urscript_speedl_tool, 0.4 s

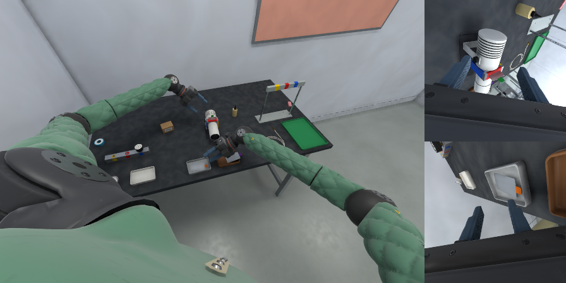R -17 726 518, -81 55 -21, 56 83 2, 42. L -72 648 834, 71 70 -6, 70 -71 10, 80. Camera 804, 0 76 65, 100 0 0

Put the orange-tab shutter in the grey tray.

speedl(in_tool([-0.011, -0.093, -0.122, 0.00, 0.00, 0.00]), a=5) # right
rq_move(92) # right
speedl(in_tool([0.000, 0.000, -0.002, 0.00, 0.00, 0.00]), a=5) # left
rq_move(69) # left
